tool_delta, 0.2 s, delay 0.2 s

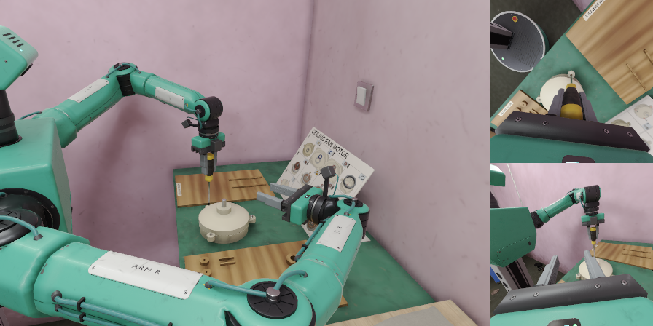R 68 388 693, -80 3 60, 60 -1 80, 50. L -111 460 974, -1 100 0, 66 1 75, 29. Base. Camera 651, 1 41 91, 100 -2 0

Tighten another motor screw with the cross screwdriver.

R500500500 L498500504500499605490 B500500500
